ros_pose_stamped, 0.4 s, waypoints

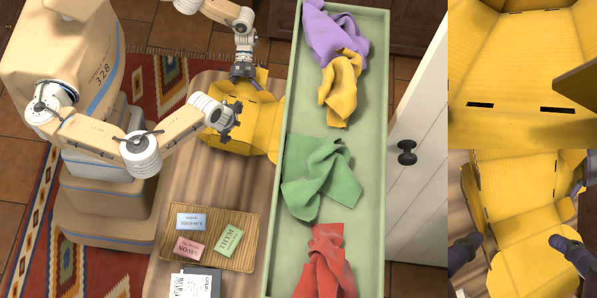R 498 -88 184, 16 46 -87, 24 84 49, 71, tips 0 -51 145, 0 37 146. L 498 98 5, 6 -87 -48, -100 -6 0, 126, tips 0 101 127, 0 -102 129. Base. Camera 581 -974 1646, -6 48 -88, 99 15 1
right_pose: {position: {x: 0.4980, y: -0.0879, z: 0.1843}, orientation: {x: 0.139, y: 0.957, z: 0.248, w: 0.047}}
right_gripper: {position: 0.0708}
right_thumb: {thumb_x: 0.0000, thumb_y: -0.0506, thumb_z: 0.1454}
right_index: {index_x: 0.0000, index_y: 0.0368, index_z: 0.1459}
left_pose: {position: {x: 0.4976, y: 0.0983, z: 0.0047}, orientation: {x: 0.627, y: -0.591, z: 0.371, w: 0.347}}
left_gripper: {position: 0.1261}
left_thumb: {thumb_x: 0.0000, thumb_y: 0.1009, thumb_z: 0.1266}
left_index: {index_x: 0.0000, index_y: -0.1017, index_z: 0.1289}
base: {forward: 0.0000, left: 0.0000, turn_left: 0.000}

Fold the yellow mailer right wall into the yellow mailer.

right_pose: {position: {x: 0.4982, y: -0.1135, z: 0.2255}, orientation: {x: 0.138, y: 0.958, z: 0.247, w: 0.045}}
right_gripper: {position: 0.0632}
right_thumb: {thumb_x: 0.0000, thumb_y: -0.0409, thumb_z: 0.1462}
right_index: {index_x: 0.0000, index_y: 0.0373, index_z: 0.1458}
left_pose: {position: {x: 0.4977, y: 0.0991, z: 0.0055}, orientation: {x: 0.627, y: -0.591, z: 0.371, w: 0.346}}
left_gripper: {position: 0.1258}
left_thumb: {thumb_x: 0.0000, thumb_y: 0.1018, thumb_z: 0.1257}
left_index: {index_x: 0.0000, index_y: -0.1032, index_z: 0.1275}
base: {forward: 0.0000, left: 0.0001, turn_left: 0.000}
